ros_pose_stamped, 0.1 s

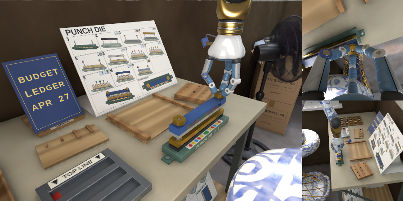R 387 -185 910, 0 1 -100, -78 -63 0, 17, tips 0 -15 147, 14 9 147, -15 9 147. Base. Camera 158 301 1126, 65 -61 -44, -69 -72 -2
pose: {position: {x: 0.3869, y: -0.1848, z: 0.9105}, orientation: {x: -0.903, y: 0.430, z: 0.003, w: 0.002}}
gripper: {position: 0.0167}
thumb: {thumb_x: 0.0000, thumb_y: -0.0153, thumb_z: 0.1469}
index: {index_x: 0.0142, index_y: 0.0085, index_z: 0.1466}
middle: {middle_x: -0.0148, middle_y: 0.0089, middle_z: 0.1468}
base: {forward: 0.0000, left: 0.0000, turn_left: 0.000}

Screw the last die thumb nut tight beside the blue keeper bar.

pose: {position: {x: 0.3869, y: -0.1850, z: 0.9101}, orientation: {x: -0.903, y: 0.430, z: 0.003, w: 0.002}}
gripper: {position: 0.0001}
thumb: {thumb_x: 0.0000, thumb_y: -0.0093, thumb_z: 0.1470}
index: {index_x: 0.0097, index_y: 0.0056, index_z: 0.1466}
middle: {middle_x: -0.0103, middle_y: 0.0059, middle_z: 0.1469}
